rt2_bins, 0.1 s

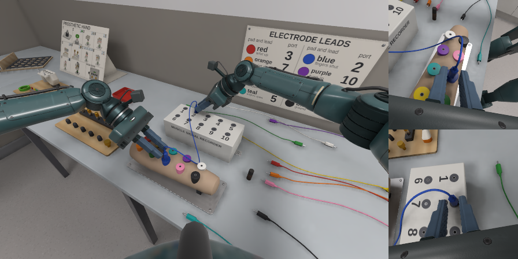R 650 -21 115, 25 64 -73, 93 -36 0, 20. L 428 93 125, -28 -71 -64, -93 36 1, 20. Base. Head 0 42. Camera 113 0 485, 74 0 -67, 0 -100 0

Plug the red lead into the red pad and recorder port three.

0 127 125 140 126 128 130 210 129 130 138 130 126 128 210 128 128 128 128 128
